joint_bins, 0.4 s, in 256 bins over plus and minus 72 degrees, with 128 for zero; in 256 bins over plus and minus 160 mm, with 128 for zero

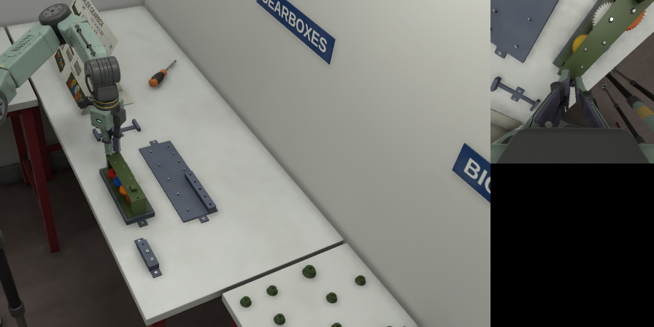R joints -21 100 72 134 -109 -95 -42, 442 -244 905, 0 0 -100, -96 -28 0, 8. Torso joints 614. Base. Camera -321 -1193 1921, 63 41 -66, 61 -79 9

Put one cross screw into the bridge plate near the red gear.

127 128 128 128 128 128 128 15 128 128 128 128
